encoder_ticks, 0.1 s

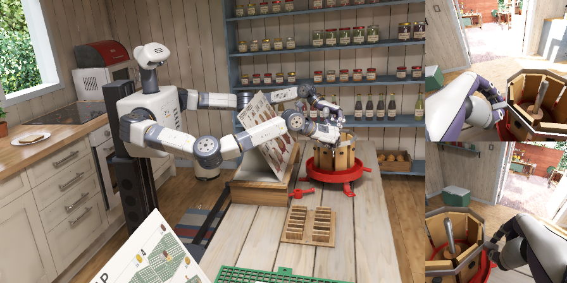R joints 76 13 -54 52 56 -50 37, 809 -36 204, 16 48 -86, 98 1 19, 2, tips 17 35 124, 20 58 126, 7 45 63, -10 43 56, -22 42 51. L joints 76 26 -53 49 79 -51 20, 810 180 206, 12 -56 -82, -99 -1 -14, 9, tips 14 -34 124, 23 -58 125, 6 -58 124, -10 -43 56, -22 -42 51. Torso joints 620. Base. Camera 850 -1412 744, -34 88 -34, 94 32 -11
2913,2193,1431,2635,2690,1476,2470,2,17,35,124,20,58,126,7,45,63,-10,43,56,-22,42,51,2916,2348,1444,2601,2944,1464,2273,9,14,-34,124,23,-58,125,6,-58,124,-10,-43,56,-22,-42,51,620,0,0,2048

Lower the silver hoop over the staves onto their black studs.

2908,2194,1432,2637,2688,1480,2470,0,15,52,118,20,39,117,7,45,63,-10,44,56,-21,42,51,2915,2345,1444,2595,2945,1463,2270,0,17,-51,118,22,-48,121,5,-51,122,-10,-43,56,-21,-41,51,620,0,0,2048
